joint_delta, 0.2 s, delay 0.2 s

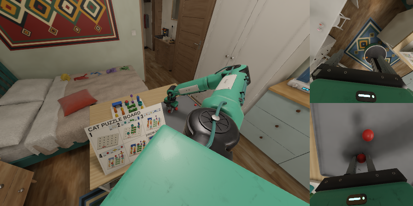R joints 88 97 -123 99 -96 55 -81, 347 -648 29, 1 0 -100, -100 10 -1, 28. L joints 140 67 -124 99 110 -101 28, 519 460 447, 0 0 -100, 0 -100 0, 110. Torso joints 735. Base. Head -55 43. Camera 101 -69 695, 42 -60 -68, -82 -57 0

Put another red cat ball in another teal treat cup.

R517487560509510577510472 L499499500499500501499500 B500500500
